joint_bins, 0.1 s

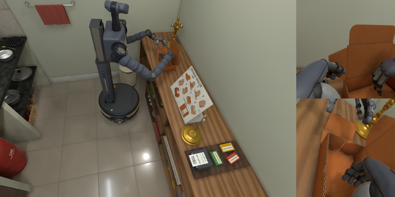R joints 56 14 -61 80 67 -67 -22, 553 57 48, -1 0 -100, 27 96 0, 45, tips 15 17 124, 21 77 125, 4 77 125, -13 77 122, -27 80 109. L joints -2 30 8 124 54 -57 28, 505 219 129, 28 -66 -70, -96 -12 -27, 93, tips 15 7 124, 21 -100 125, 4 -101 125, -12 -102 121, -27 -92 108. Torso joints 627. Base. Camera 189 -1263 1186, 9 59 -80, 100 -6 7

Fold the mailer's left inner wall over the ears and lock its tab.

126 128 127 126 127 130 126 121 128 128 128 128 128 128 128 128 128 128 128 128 128 128 128 135 140 126 128 127 114 129 208 128 128 128 128 132 128 128 131 128 128 131 128 128 132 128 128 128 128 128
